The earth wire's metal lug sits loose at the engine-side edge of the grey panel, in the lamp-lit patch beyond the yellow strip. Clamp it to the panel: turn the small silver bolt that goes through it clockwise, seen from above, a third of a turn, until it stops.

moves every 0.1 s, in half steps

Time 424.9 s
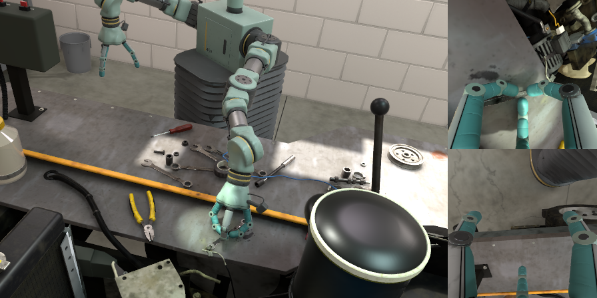C537 R409671591500600500566500425142t500418647i571541647m429541647e398619661 L517706424488588455477453415014t500515633i513493632m486493632e523650521

Lt500495500i495502500m504502500
Lt500495500i495502500m500499500
Lt500495500
Lt500495500i494501500
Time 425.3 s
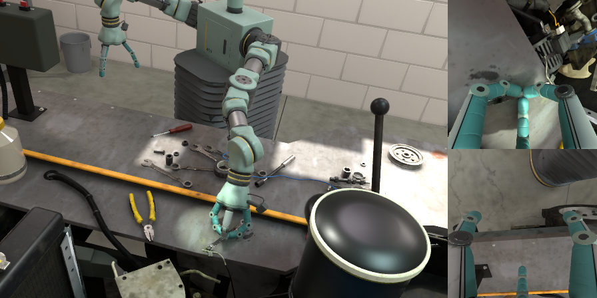C537 R409671591500600500566500425142t500418647i571541647m429541647e398619660 L517706424488588455477453415008t500509633i511496633m487494633e523650521

Lt500495500i494501499
Li494502499
Lt500499498i496500497m503500499
Lt500499498i496501497
hold
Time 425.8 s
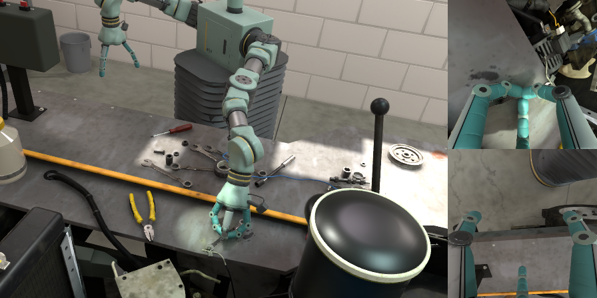C537 R409671591500600500566500425142t500418647i571541647m429541647e398619661 L517706424488588455477453415005t500506633i509497634m486493632e523650521

L501498504m504501499
hold
hold
hold
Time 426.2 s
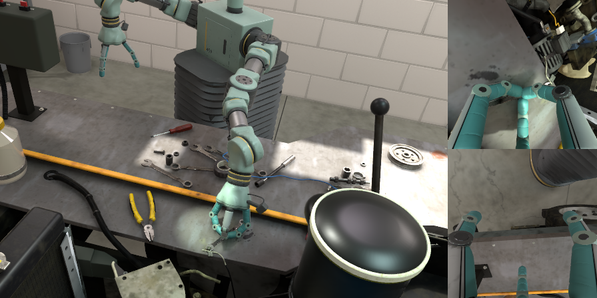C537 R409671591500600500566500425142t500418647i571541647m429541647e398619661 L517706424488588455477453415005t500506633i509497634m486493632e524650521

L503496506498500500500
L503494508496500503500
L503492508494500503500
L501490508495500505500
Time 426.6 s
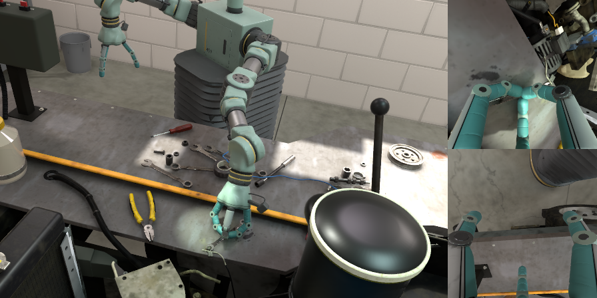C537 R409671591500600500566500425142t500418647i571541647m429541647e398619661 L518706424487588454477452415005t500506633i509497634m486493633e521650522

Lm503501498
L501492506
hold
hold
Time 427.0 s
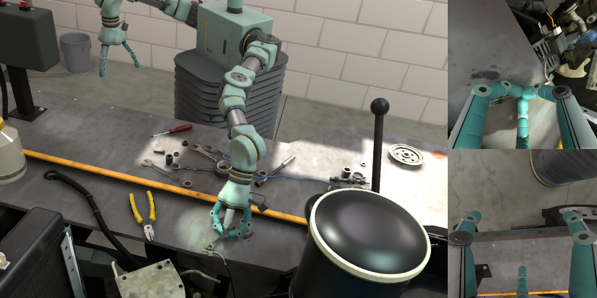C537 R409671591500600500566500425142t500418647i571541647m429541647e398619661 L518705424485587453478450416005t500506633i509497633m486493633e519649523

hold
hold
L499494506
hold
hold
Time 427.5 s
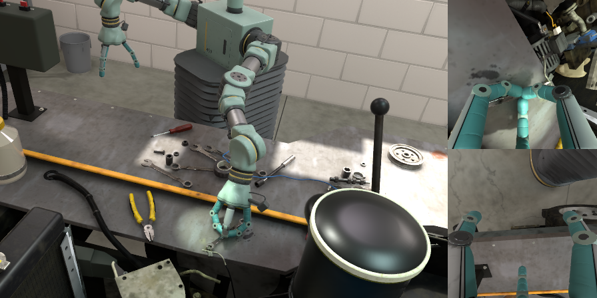C537 R409671591500600500566500425142t500418647i571541647m429541647e398619661 L517705424485587453478450416005t500506633i509497633m486493633e519649523

L501494506
hold
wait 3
L500494502
L500494500
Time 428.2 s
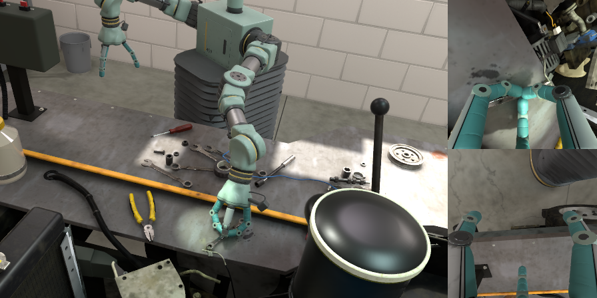C537 R409671591500600500566500425142t500418647i571541647m429541647e398619661 L517705424485587453478450416005t500506633i509497633m486493633e519649523

L502494498500502500500
L502496498500506500500
L504496499498510500500
L504496501
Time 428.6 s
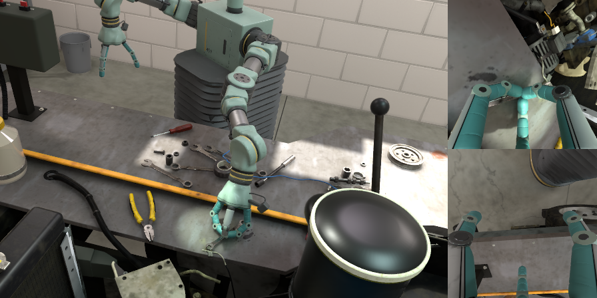C537 R409671591500600500566500425142t500418647i571541647m429541647e398619661 L517705423484587453476450417005t500506633i509497633m486493633e522649522

L503496504498506500500
hold
hold
hold
L501498506
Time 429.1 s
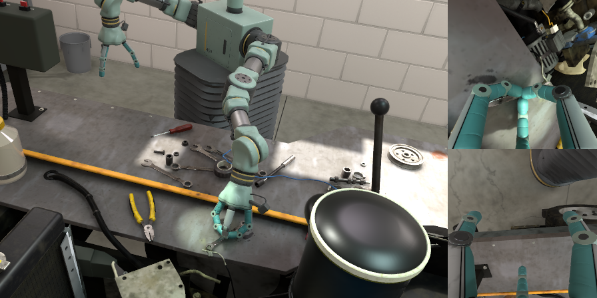C537 R409671591500600500566500425142t500418647i571541647m429541647e398619661 L518705423483586453474450418005t500506633i509497634m486493633e522649521

L501498504502500500500
hold
L501498504
L501498506
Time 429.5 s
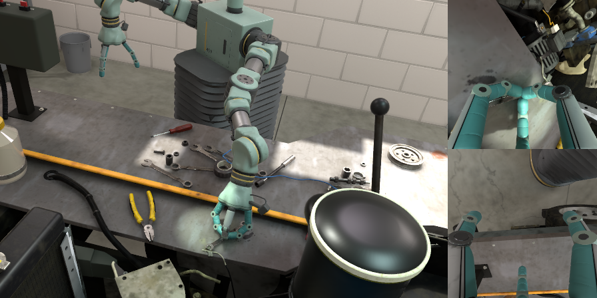C537 R409671591500600500566500425142t500418647i571541647m429541647e398619661 L518705423483587454474451417005t500506633i509497634m486493633e524650521

hold
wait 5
L501498506
hold
hold
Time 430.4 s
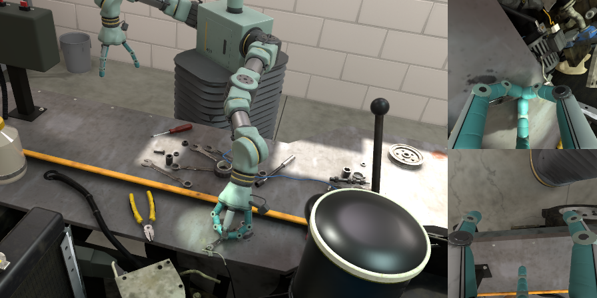C537 R409671591500600500566500425142t500418647i571541647m429541647e398619661 L518705423483587454474451417005t500506633i509497633m486493632e524650521

hold
Lt500500499i496500498
Lt500505499i500497498m501499499
Lt500510500i505495499m499498500
Lt500510500i506494499m498498500
Lt500507501i506494501m498498501
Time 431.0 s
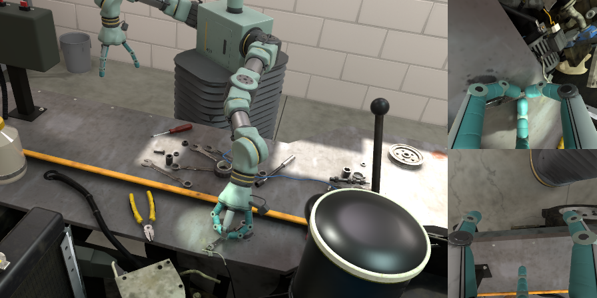C537 R409671591500600500566500425142t500418647i571541647m429541647e398619661 L518706423483587454474451417014t500515632i512493632m486492632e524650521

Li504497501
hold
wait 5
L501496508
L501496510
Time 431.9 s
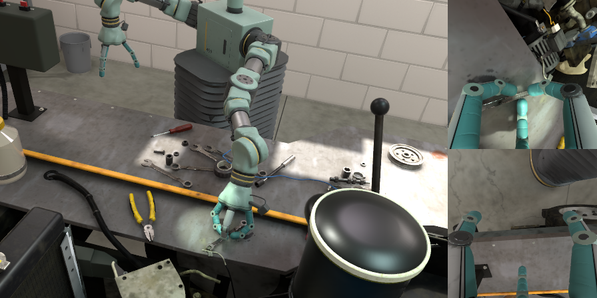C537 R409671591500600500566500425142t500418647i571541647m429541647e398619661 L518705423483587454474451417020t500518633i516491632m485491633e523650521

L506494513
L512494517
L512496513
L507496507
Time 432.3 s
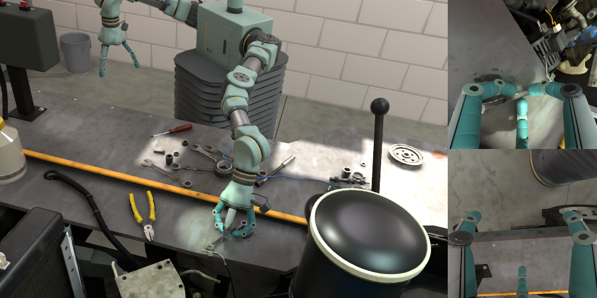C537 R409671591500600500566500425142t500418647i571541647m429541647e398619661 L519705425483587454474451417020t500518633i516491633m485491633e520648522

L502496502i499500500
L500496500
L498496498
L496496499
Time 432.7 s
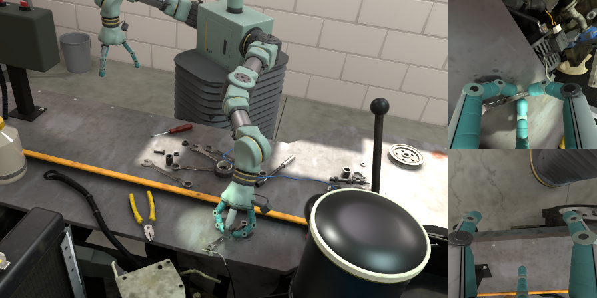C537 R409671591500600500566500425142t500418647i571541647m429541647e398619661 L519705424483587454474451417020t500518633i515491633m485491633e522649522

L496496499
L496496499
hold
hold
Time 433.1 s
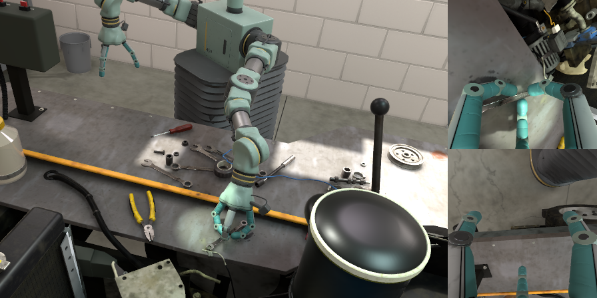C537 R409671591500600500566500425142t500418647i571541647m429541647e398619661 L518705423483587454474451417020t500518633i515491633m485491633e524650521

hold
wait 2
L499496508
L497494508
L495490511i501500500
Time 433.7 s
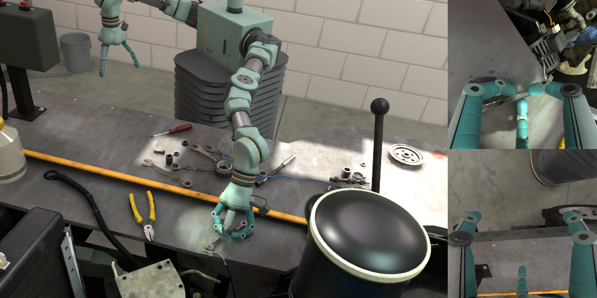C537 R409671591500600500566500425142t500418647i571541647m429541647e398619661 L518705423483587454474451417020t500518633i515491633m485491633e524650521

L497484508
L499478508
hold
hold
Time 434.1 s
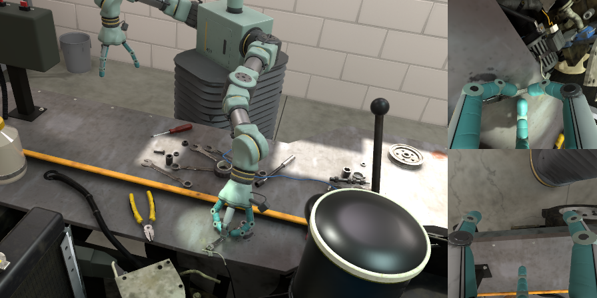C537 R409671591500600500566500425142t500418647i571541647m429541647e398619661 L517703424483587454474451417020t500518633i516491633m485491633e522648522

hold
L501494504
hold
hold
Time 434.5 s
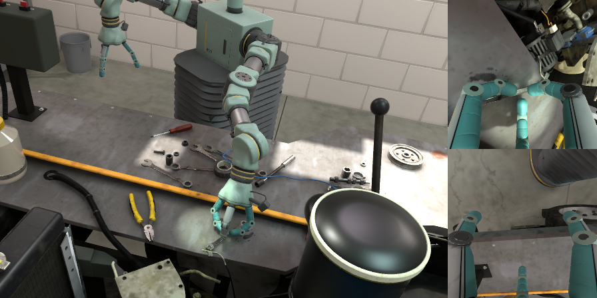C537 R409671591500600500566500425142t500418647i571541647m429541647e398619661 L517703424483587454474451417020t500518633i516491633m485491633e522648522

hold
L503486508t500508500i507496500m493496500
L503476510498500498500t500516502i514492503m486492503
L504468512497498494500t500518508i520488513m479488513
L504466512494494489500t500526513i523487513m477487513
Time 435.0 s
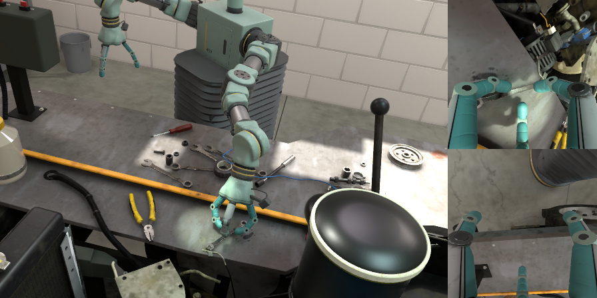C537 R409671591500600500566500425142t500418647i571541647m429541647e398619661 L518700424484587453474450417047t500531636i528484637m473484637e520646522

L506468511493492481500t500519511
L506472511491490477500
L508474513488488473500t500505502i503498501
L508478515488488473500t500501499
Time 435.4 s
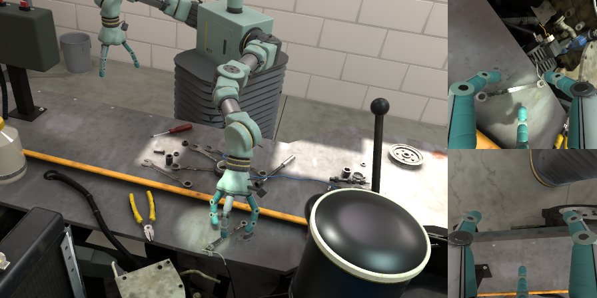C537 R409671591500600500566500425142t500418647i571541647m429541647e398619661 L519696425496586449472450418084t500550647i544475646m457475646e512645526

L508478515488488473500t500500499e449508525
L510478515488488473500e453510526
L510478515488488473500
L510480515488488471500
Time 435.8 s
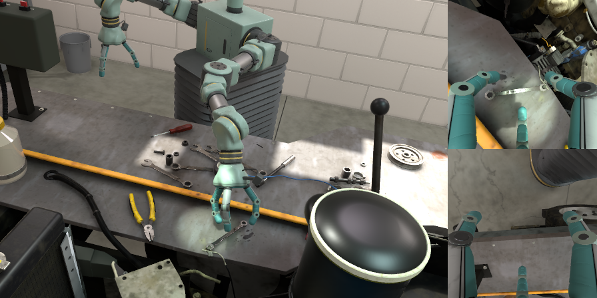C537 R409671591500600500566500425142t500418647i571541647m429541647e398618661 L521693427513581443470449420085t500550646i544475647m457475646e503645530

L510482515488488471500
L510484517488488471500
L513486519488488473500
L513488519488488473500
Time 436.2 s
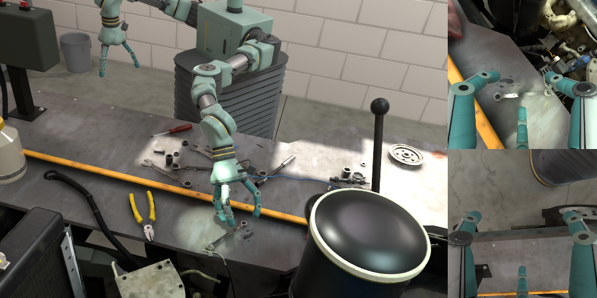C537 R409671591500600500566500425142t500418647i571541647m429541647e398619661 L523691429529574440467449421085t500550646i544475647m457475646e497650534

L515488518488488473500
L513492519488488473500
L513496520488488473500
L511504519488488473500
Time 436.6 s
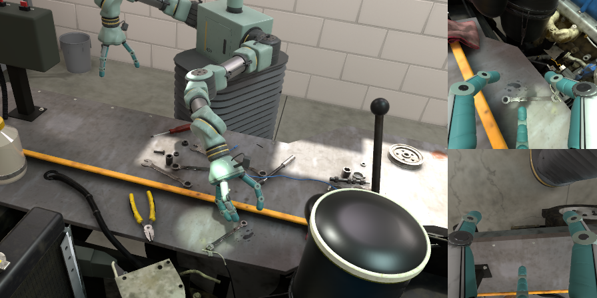C537 R409671591500600500566500425142t500418647i571541647m429541647e398618661 L526690431542566438465449422085t500550646i544475647m457475646e492657538

L510514517
L510522511
L509522507499498496500
L508518503
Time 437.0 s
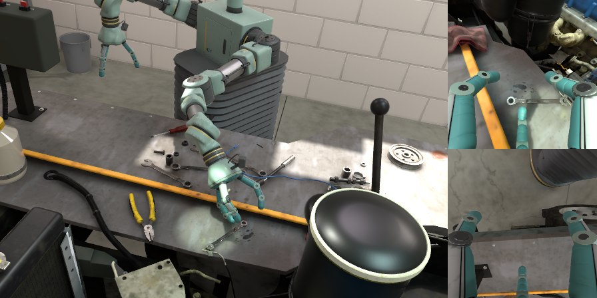C537 R409671591500600500566500425142t500418647i571541647m429541647e398618661 L527693433551559438463449422085t500550646i544475647m457475646e491663540

L506510503
hold
hold
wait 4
L502496500
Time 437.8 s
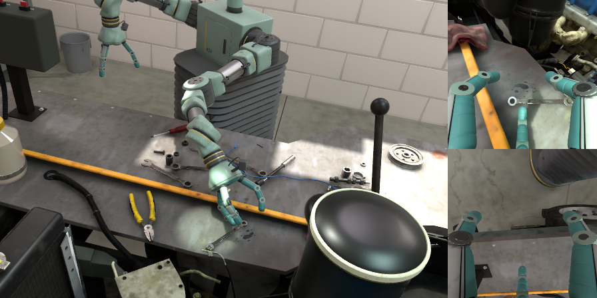C537 R409671591500600500566500425142t500418647i571541647m429541647e398618661 L528694433552559438463450422085t500550646i544475647m457475646e491664540

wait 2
Lm499499500
hold
Lm498499501
hold
L506498503500498500500
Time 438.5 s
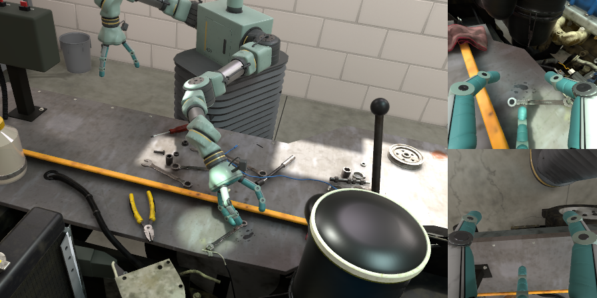C537 R409671591500600500566500425142t500418647i571541647m429541647e398618661 L528694433552559438463450422085t500550646i544475647m456475647e492664539

L510498501500496500500
L512498498
L511498494498502500500m499499500
L507498493
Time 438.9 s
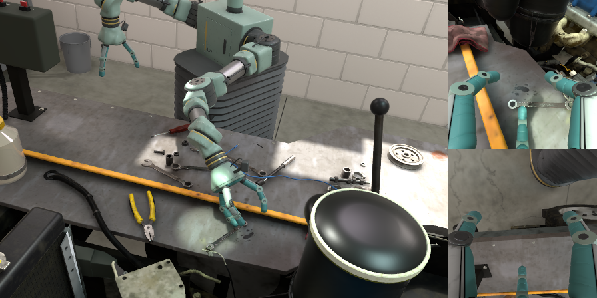C537 R409671591500600500566500425142t500418647i571541647m429541647e398618661 L529694432553559439464450421085t500550646i544475647m456475647e493664539

L505498493500506500500
L505500493500506500500m498499499
L509500493500506500500
L513502490500506500500
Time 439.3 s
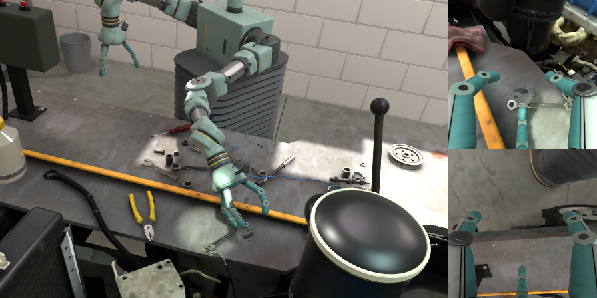C537 R409671591500600500566500425142t500418647i571541647m429541647e398619661 L530694431550559437462450423085t500550646i544475647m457475646e493664538

L517504488498506500500
L518506485498508498500
L522508481498508498500m499501501
L523510479498510498500
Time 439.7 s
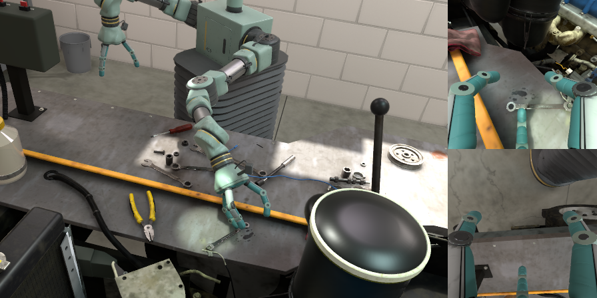C537 R409671592500600500566500425142t500418647i571541647m429541647e398619661 L531694429546560435458450424087t500550646i544475647m454472645e494663537

L525510476498512498500m500503502
Lm502504503
hold
R504498497 Lm503506504
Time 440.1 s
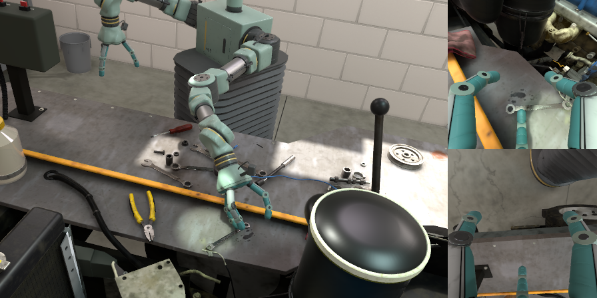C537 R409671592500600500566500425142t500418647i571541647m429541647e398619660 L531694428542562433455450426089t500550646i544475647m453471645e495660536

Lm505507504
Lm505508504
Lm506509503
R503498496 Lm506509503
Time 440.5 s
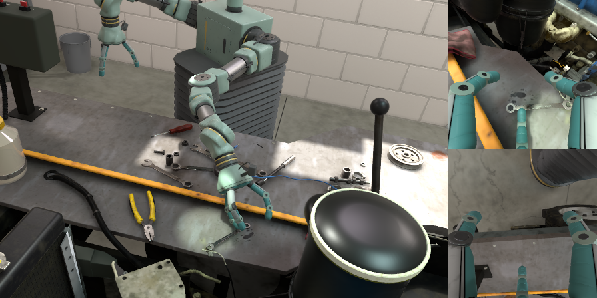C537 R409671592500600500566500425142t500418647i571541647m429541647e398619660 L531694428541562433455451426088t500550646i544475647m453472646e496660536

L520512487m507509503
L522512487491496493500m507510503
L526512484491494493500m507510503
L528512482m507510503
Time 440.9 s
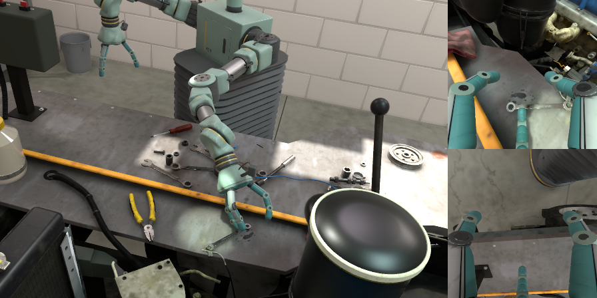C537 R409671592500600500566500425142t500418647i571541647m429541647e398619660 L531694428542562433455451426087t500550646i544475647m454473646e496660536

L527512478491498493500
L527512476489504493500m508511502
L527512474489508493500
L527512476489506493500m508512502
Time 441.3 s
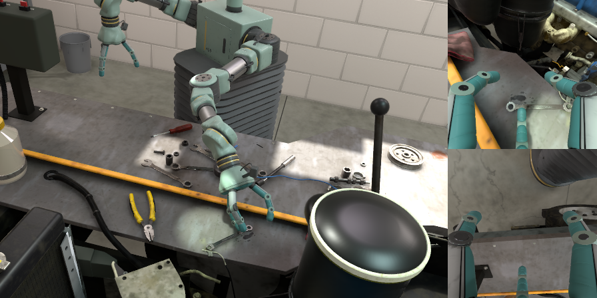C537 R409671592500600500566500425142t500418647i571541647m429541647e398619660 L532694427540561432453450427087t500550646i544475647m455472647e497660535

Lm508512502
L526512480m509513502
hold
Lm509514501
hold
L524512483489498493500m510515501
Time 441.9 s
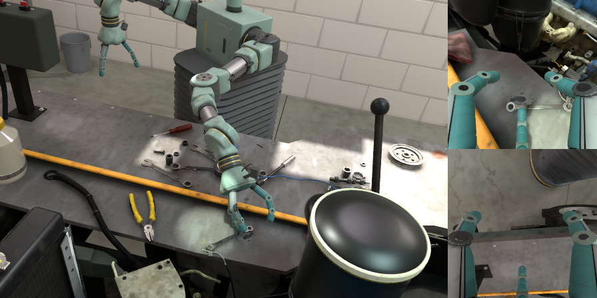C537 R409671592500600500566500425142t500418647i571541647m429541647e398619660 L532694426538561431451450428087t500550646i544475647m455473646e497659535

L525510478489502493500
L527510474489506491500
L530510470487510492500m511515502
L530510466487512492500m511516502
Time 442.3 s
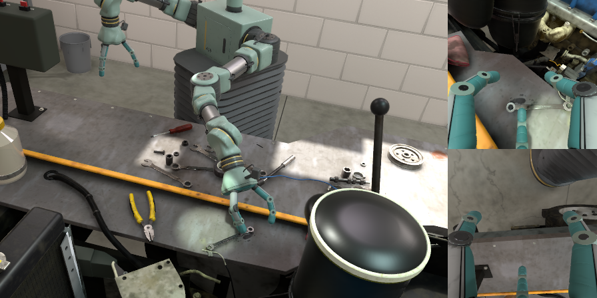C537 R409671592500600500566500425142t500418647i571541647m429541647e398619660 L533694425535561429447450431087t500550646i544475647m454472646e497658534

L531512462485514494500m512517501
L531512460485516494500
L532514455483516494500m513518501
L530514454483516494500m515519502e526508484
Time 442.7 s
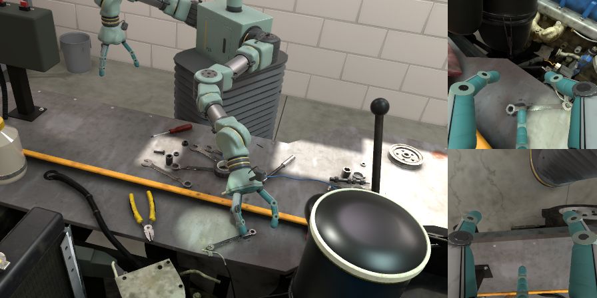C537 R409671592500600500566499425142t500418647i571541647m429541647e398619660 L534693422526560425440449438089t500550646i544475647m452471645e499655533

L529516458483510494500
Lm518521502
Lm520522502
Lm521522501
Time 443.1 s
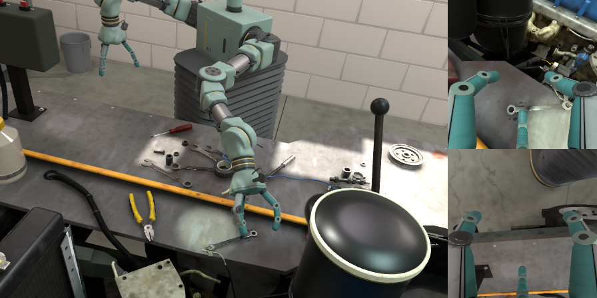C537 R409671592500600500566499425142t500418647i571541647m429541647e398619659 L535693421522561424437449441090t500550646i544475647m450472645e501653531

L520516469483496492500m523522501
Lm524523501
L520516471483494492500m525523501
L517514480483490492500m526524501
L516512486483486492500m527524500
L511508492483484492500m528524500
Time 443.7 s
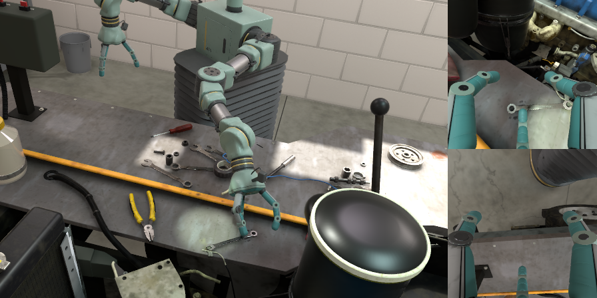C537 R409671592500600500566500425142t500418647i571541647m429541647e398619659 L534693422524561424438450440088t500550646i544475647m451473646e500653532

L510504497483484494500m527523499
L508502501483486494500m526522498
L508498503
R504496499 L508496503485490496500m523520496
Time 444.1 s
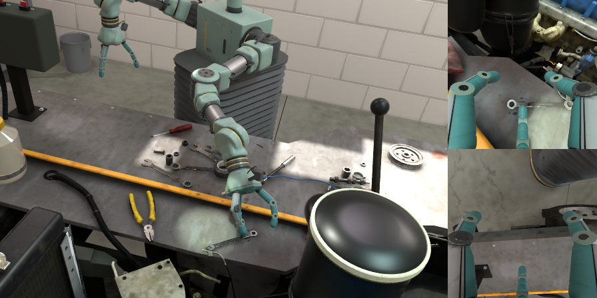C537 R409672591500600500566500425142t500418647i571541647m429541647e398619660 L534694424530559425441449437083t500550646i544475647m458477649e496655535

L506492503487492496500
L506490503m520517495
L504490503492494497500m518515495
L505490505m516513495
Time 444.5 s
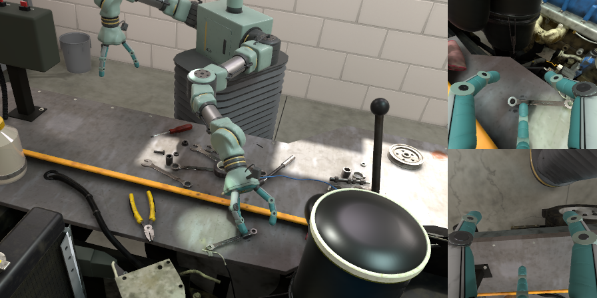C537 R409671591500600500566500425142t500418647i571541647m429541647e398619660 L533694425532557424442448437079t500550646i544475647m463482648e493656537

L505492505m512510495
L505492507m509507497
L507494507m504503498
L507494505496498499500m501500500
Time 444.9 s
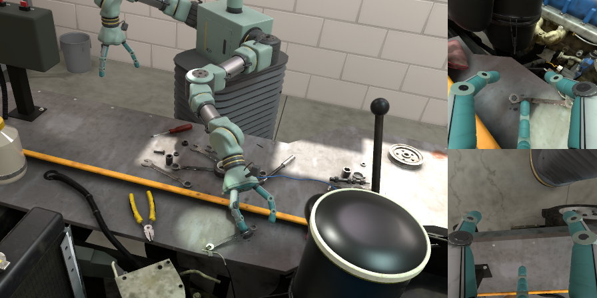C537 R409671591500600500566500425142t500418647i571541647m429541647e398619660 L533694426533555424443447437074t500550646i544475647m468488645e492657538

Lm498498500
Lm496496501
Lm495495501
Lm494494501
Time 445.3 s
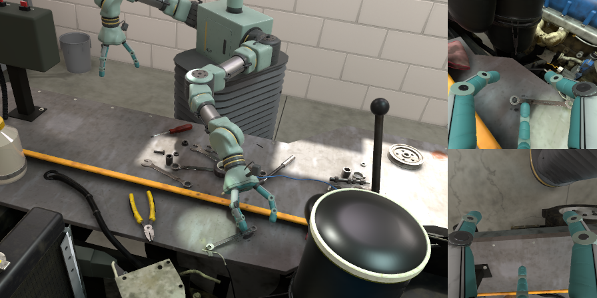C537 R409671591500600500566500425142t500418647i571541647m429541647e398619660 L534694426534555423443447437078t500550646i544475647m464485646e492657538

Lm495493500
Lm496493500
Lm497493500
hold
